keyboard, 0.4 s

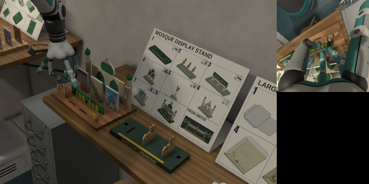R -246 703 1168, 11 99 -9, 67 0 75, 19, tips 0 -17 146, 112 -36 130, 11 14 147, -10 14 147, -111 -36 131. Base. Camera 811, 2 54 84, 100 -4 0

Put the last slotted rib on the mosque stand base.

> a15 f10 w14 e4
